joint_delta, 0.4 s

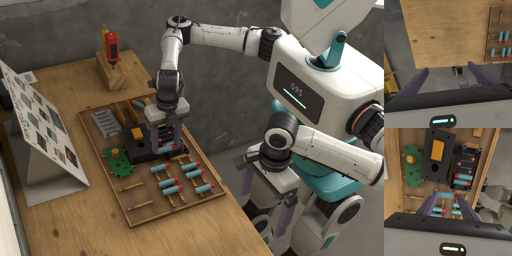R joints 89 46 -87 104 -90 92 153, 458 -202 90, 2 0 -100, -100 7 -2, 64. L joints 123 49 -100 97 -66 102 -131, 441 251 261, 0 0 -100, 0 -100 0, 128. Torso joints 369. Base. Camera 975 753 1154, -40 -62 -67, -86 50 5

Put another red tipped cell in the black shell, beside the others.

R474669503614492489444495 L499500500499499500499500 B500500500
